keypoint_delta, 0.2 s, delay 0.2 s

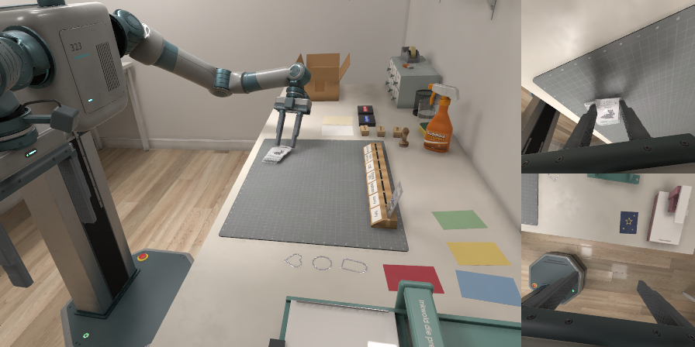R -328 323 402, 0 100 0, -22 0 -98, 128. L 52 531 1165, -26 83 -50, 89 0 -46, 49. Base. Camera 564, -4 49 87, 100 7 0

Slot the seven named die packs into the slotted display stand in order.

R500500500500500500500500500 L503495506514499494488499507 B500500500
